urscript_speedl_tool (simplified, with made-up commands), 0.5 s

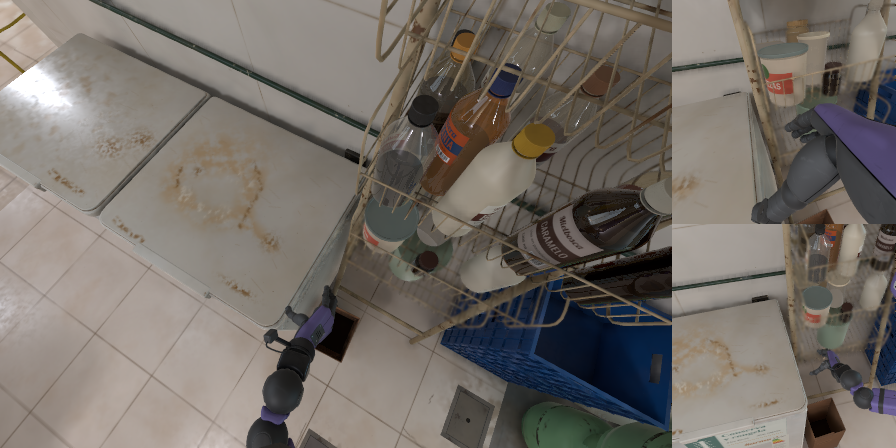R -72 747 74, -33 73 60, 89 3 46, 93, tips 15 -10 122, 21 103 119, 4 105 123, -13 105 119, -28 101 98. Base. Camera 1811, 0 93 36, 100 0 0

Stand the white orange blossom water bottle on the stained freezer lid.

speedl(in_tool([0.003, 0.093, -0.021, -0.30, 0.08, 0.20]), a=5)
rq_move(0)
set_thumb([0.000, 0.000, 0.000])
set_index([0.000, 0.000, 0.000])
set_middle([0.000, 0.000, 0.000])
set_ring([0.000, 0.000, 0.000])
set_little([0.000, 0.000, 0.000])
set_base([0.000, 0.001, 0.000])
